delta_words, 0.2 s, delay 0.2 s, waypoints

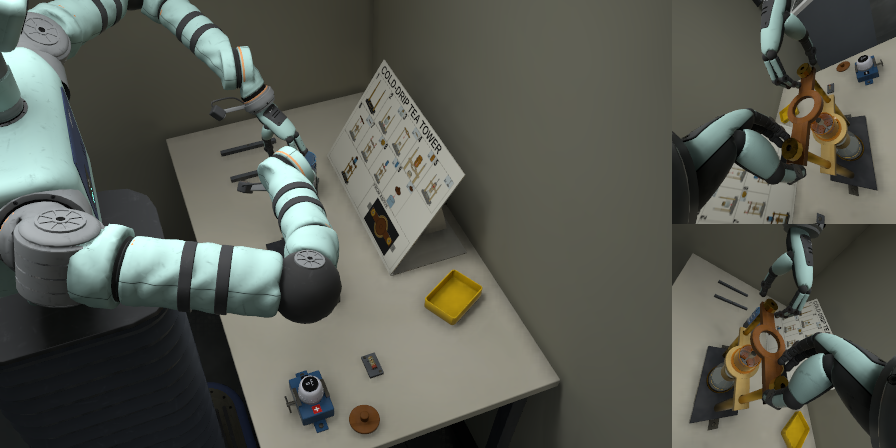R -75 959 901, -1 100 0, 30 0 95, 39, tips 12 13 104, 18 64 105, 3 65 105. L -119 961 1036, -1 100 0, -89 -1 46, 38, tips 13 -14 105, 18 -65 105, 3 -64 106. Base. Camera 2012, -1 75 67, 100 1 0

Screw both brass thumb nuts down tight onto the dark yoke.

R down 1 near 2 tipaway 0 open 1t500500500i500499500m500500500 L right 0 tipaway 0 open 1t501500500i500500500m500500500 B500500500
